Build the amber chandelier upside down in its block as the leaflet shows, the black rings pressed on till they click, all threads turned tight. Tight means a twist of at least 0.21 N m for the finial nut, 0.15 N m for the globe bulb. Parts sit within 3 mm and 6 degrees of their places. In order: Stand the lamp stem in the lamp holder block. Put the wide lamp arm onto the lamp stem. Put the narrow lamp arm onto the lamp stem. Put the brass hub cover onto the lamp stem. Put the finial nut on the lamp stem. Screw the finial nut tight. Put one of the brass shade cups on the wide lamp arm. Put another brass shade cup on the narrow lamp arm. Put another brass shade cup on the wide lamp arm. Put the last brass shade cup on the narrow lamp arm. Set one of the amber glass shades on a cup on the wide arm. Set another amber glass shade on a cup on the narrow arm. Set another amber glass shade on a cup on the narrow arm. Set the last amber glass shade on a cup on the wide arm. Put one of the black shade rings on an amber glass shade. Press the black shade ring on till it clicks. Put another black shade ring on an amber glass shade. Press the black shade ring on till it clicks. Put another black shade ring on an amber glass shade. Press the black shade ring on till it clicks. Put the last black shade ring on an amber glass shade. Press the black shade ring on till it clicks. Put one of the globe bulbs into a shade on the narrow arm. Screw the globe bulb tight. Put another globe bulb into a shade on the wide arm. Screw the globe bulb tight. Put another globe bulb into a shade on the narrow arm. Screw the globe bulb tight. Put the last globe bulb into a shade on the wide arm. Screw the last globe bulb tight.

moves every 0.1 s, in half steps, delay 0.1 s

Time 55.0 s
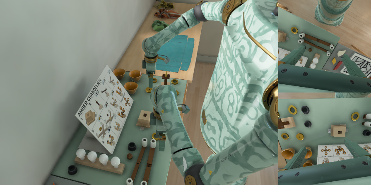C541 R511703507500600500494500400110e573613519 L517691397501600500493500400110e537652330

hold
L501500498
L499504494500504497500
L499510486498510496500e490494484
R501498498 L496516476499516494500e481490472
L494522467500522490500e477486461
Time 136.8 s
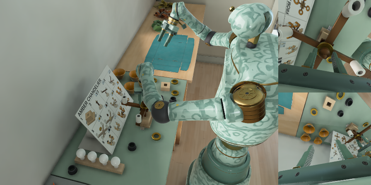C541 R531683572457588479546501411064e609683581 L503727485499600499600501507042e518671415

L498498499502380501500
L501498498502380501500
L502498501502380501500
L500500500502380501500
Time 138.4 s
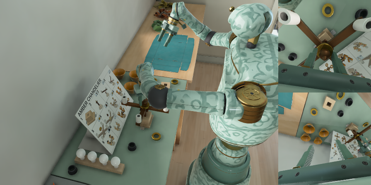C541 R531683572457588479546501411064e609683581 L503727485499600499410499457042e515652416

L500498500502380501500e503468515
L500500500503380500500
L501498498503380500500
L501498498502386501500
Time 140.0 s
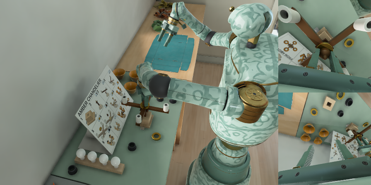C541 R531683573457588479546501411064e609683581 L502727485499600499527499404029e516643420

L501500498498610499500
L501500498498612499500
L501500498497612497500
L501500498496610499500
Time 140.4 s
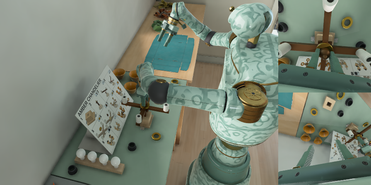C541 R531683573457588479546501411064e609683581 L502727485499600500448499415029e515648417

L501500498497610500500
L503500497498612499500
L503500497498612499500
L501500498497612500500e501516498
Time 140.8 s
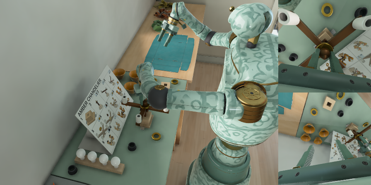C541 R531683573457588479546501411064e609683581 L503727485499600500402499479029e515654416

L501500498497610500500
L501500498496612499500
L503500497497612497500
L503500497497612497500
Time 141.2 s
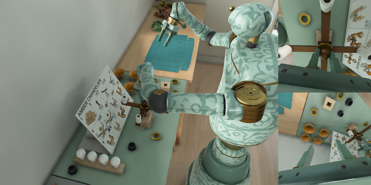C541 R531683573457588479546501411064e609683581 L503727485499600499418499557029e515658415

L503500497498610499500
L503500497498612499500
L503500497496612499500
L503500497496610499500
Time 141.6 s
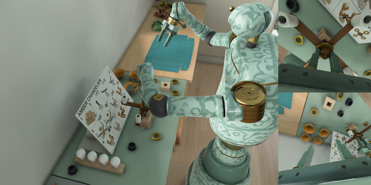C541 R531683573457588479546501411064e609683581 L502727485499600500486500599029e516663414

L503500497496606499500
L501500498497576500500
L501500498497544500500
L501500498497518500500
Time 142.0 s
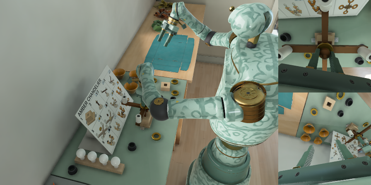C541 R531683573457588479546501411064e609683581 L503727485499600500554500584029e517667414

hold
hold
L503500497497528500500
L503500497497550500500
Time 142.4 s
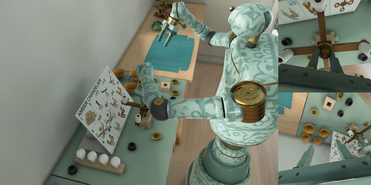C541 R531683573457588479546501411064e609683581 L503727485499600500560501580029e517667414

L503500497498538499500
hold
hold
hold
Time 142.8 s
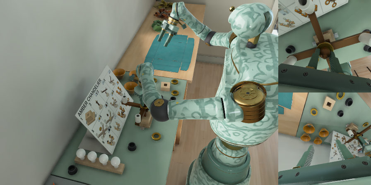C541 R531683572457588479546501411064e609683581 L503727485500600499578501563029e517668414

L500498500499536502500
L500498500499564502500
L500500500500550500500
L501500498500520500500
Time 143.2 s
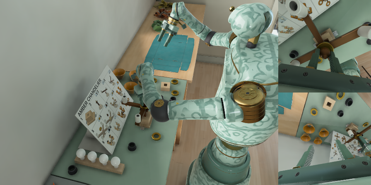C541 R531683572457588479546501411064e609683581 L503727485499600499590501544029e518669414

hold
hold
L501500498499494502500
L501500498499486502514
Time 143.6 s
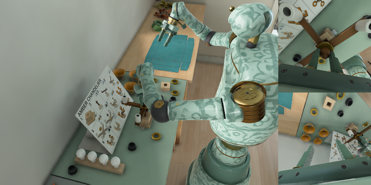C541 R531683573457588479546501411064e609683581 L503727485500600500593501537028e518670414

L500500500500486500500
L500498500500494500500
hold
hold
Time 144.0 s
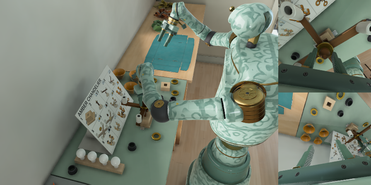C541 R531683573457588479546501411064e609683581 L503727485499600499590501543042e518670414

hold
L500468500
L501440498501498498500
L505436494501488498500
L509448486498476499506
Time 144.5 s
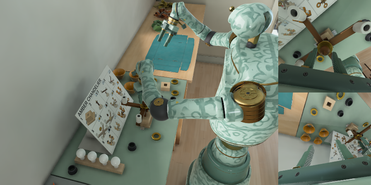C541 R531683573457588479546501411064e609682581 L503721485500600500590501544042e516666414

L514468473498454499500e487460471
L518486458500432500506
L524496448500410500500
L528500443501398498504
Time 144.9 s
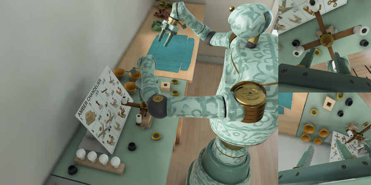C541 R531683573457588479546501411064e609683581 L505714479500600499571501570054e514658408

L527506445501402498500
L523516449500412500504
L521542455500422500500
L521572458500428500505
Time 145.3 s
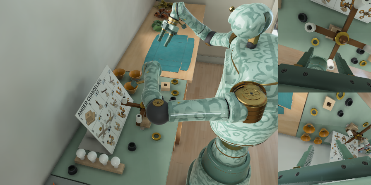C541 R531683572457588479546501411064e609683581 L510715468500600500509500600062e512653396

L522600456498424499500
L521616455501422498500
L520622460500430500500
L516614467500446500500
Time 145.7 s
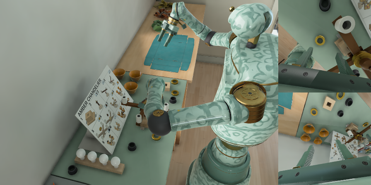C541 R531683573457588479546501411064e609683581 L515735459500600499455501589067e514662389

L508592481500468500500
L503566493502488501503
L501534498
L501510498
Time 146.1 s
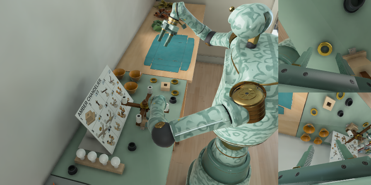C541 R531683572457588479546501411064e609683581 L517755454501600499433501574070e517674387

L500500500500500500500
hold
hold
hold
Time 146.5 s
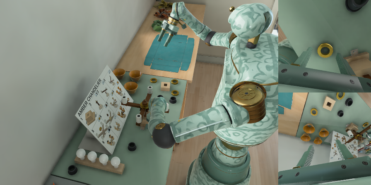C541 R531683572457588479546501411064e609683581 L517757454501600500433501574070e518675387

hold
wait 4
L502516501
L500530503
L500524503
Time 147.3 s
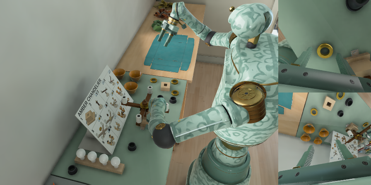C541 R531683572457588479546501411064e609683581 L517759455501600500433501574070e518675388

L500512503
L502506501
L501504498
L501502498
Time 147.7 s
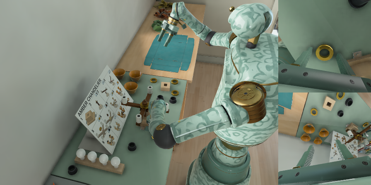C541 R531683572457588479546501411064e609683581 L517762455501600500433501574070e519678389

hold
L500500500500500500460
L500500500500500500460
L500498500500500500460
hold
L500498500500500500460
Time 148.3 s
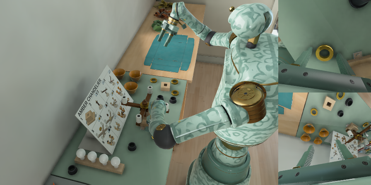C541 R531683572457588479546501411064e609683581 L517762455501600500433501574069e519678389

L501500498500500500490
L501500498500500500490
L501500498500500500490
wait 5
L500472500
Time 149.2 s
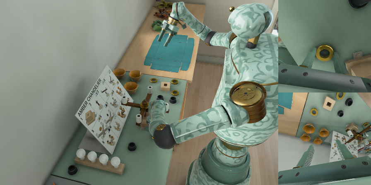C541 R531683572457588479546501411064e609683581 L517762455501600499433501574047e519678389

L500442500
L499414502
L496396502500498500500
L486384501500494500500
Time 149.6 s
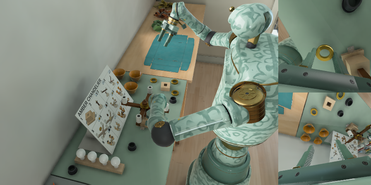C541 R531683572457588479546501411064e609683581 L517749455500600500433500574047e517672387

L480382502500492497500
L477388502500492497500
L475400503498492499500
L466424504500490500500
